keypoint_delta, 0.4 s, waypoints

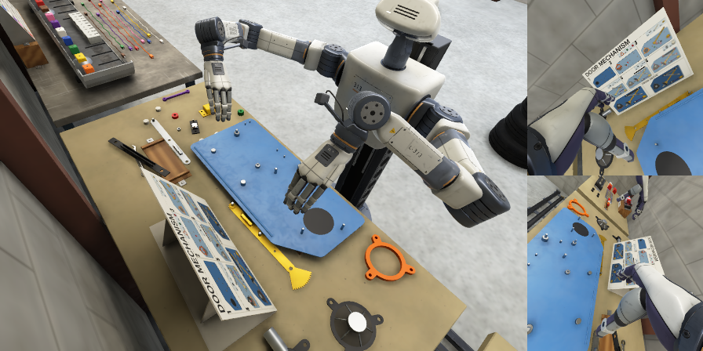R -101 587 761, -9 99 -14, 36 -10 -93, 96, tips 15 -12 123, 21 106 124, 4 106 125, -13 107 122, -28 104 102. L 135 541 407, 0 100 0, 78 0 63, 96, tips 15 12 123, 21 -106 124, 4 -106 125, -13 -107 122, -28 -104 102. Base. Camera 826, 5 77 63, 100 -6 0

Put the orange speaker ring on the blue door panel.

R531472528485492512559516557t500500500r500500500l500500500 L500500500 B500500500
